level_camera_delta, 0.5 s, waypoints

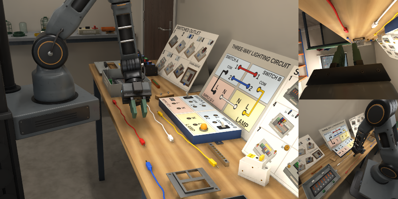R -30 409 977, 18 64 -75, 97 1 24, 23. Base. Camera 492, 0 35 94, 100 -1 0

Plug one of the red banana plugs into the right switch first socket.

R508549451502498500500 B500500500
